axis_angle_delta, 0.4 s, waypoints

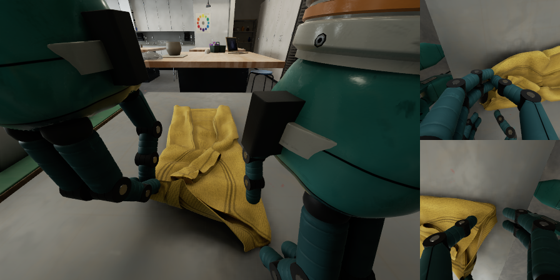R 266 -60 45, 3 5 -100, -98 -20 -3, 41, tips 0 -30 145, 12 28 147, -12 28 147. L 291 74 76, 5 -5 -100, 98 -18 6, 0, tips 0 9 145, 12 -2 146, -12 0 147. Base. Head 0 35. Camera 193 0 198, 82 0 -57, 0 -100 0

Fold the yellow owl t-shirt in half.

right position: 0.0 0.1 -1.7; rotation: 0.91 -0.19 0.38 0.1; gripper: 3.8; thumb: 0.0 0.1 0.0; index: 0.0 -0.1 0.0; middle: 0.0 -0.1 0.0
left thumb: 0.0 -2.6 -1.5; index: 0.0 2.0 -1.2; middle: 0.0 2.1 -1.3
base: 0.0 0.0 0.0
